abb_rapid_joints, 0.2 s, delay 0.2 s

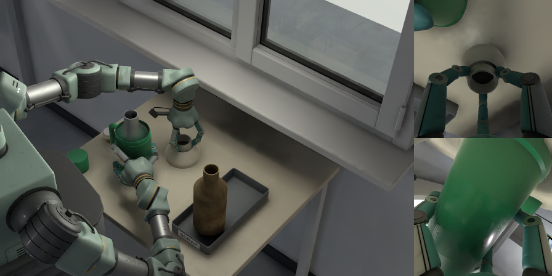R joints 38 18 -69 98 -115 21 55, 445 175 96, 22 96 -18, -97 23 -1, 102, tips 0 -83 143, 30 37 148, -31 34 146. L joints 76 16 -80 54 -138 106 88, 631 148 65, 0 0 -100, 10 99 0, 51, tips 0 33 147, 29 -17 147, -29 -16 147. Torso joints 284. Base. Camera -228 -1083 1509, 44 57 -69, 80 -59 3
T_ROB_R: MoveAbsJ [37.8,17.9,-69.1,98.3,-115.2,20.9,55.2], vmax, fine, tool0;
T_ROB_R: g_MoveTo 102.1;
T_ROB_R: Set_thumb [0.0,-83.4,142.8];
T_ROB_R: Set_index [30.3,36.7,147.8];
T_ROB_R: Set_middle [-31.2,34.1,146.5];
T_ROB_L: MoveAbsJ [75.8,16.3,-79.6,54.0,-138.1,105.5,87.6], vmax, fine, tool0;
T_ROB_L: g_MoveTo 50.8;
T_ROB_L: Set_thumb [0.0,33.2,146.6];
T_ROB_L: Set_index [29.5,-16.8,146.7];
T_ROB_L: Set_middle [-28.7,-16.4,146.6];
Set_torso [284.0];
Set_base [0.0,0.0,0.0];

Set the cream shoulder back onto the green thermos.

T_ROB_R: MoveAbsJ [37.7,18.0,-69.5,97.9,-113.7,20.1,54.4], vmax, fine, tool0;
T_ROB_R: g_MoveTo 86.8;
T_ROB_R: Set_thumb [-3.0,-29.2,147.8];
T_ROB_R: Set_index [29.4,-7.5,141.8];
T_ROB_R: Set_middle [-10.2,-11.8,130.5];
T_ROB_L: MoveAbsJ [80.0,17.4,-80.3,56.8,-137.3,110.2,88.5], vmax, fine, tool0;
T_ROB_L: g_MoveTo 33.9;
T_ROB_L: Set_thumb [0.0,6.8,135.2];
T_ROB_L: Set_index [-3.1,1.6,129.2];
T_ROB_L: Set_middle [4.1,2.0,128.2];
Set_base [-0.1,-0.1,0.0];
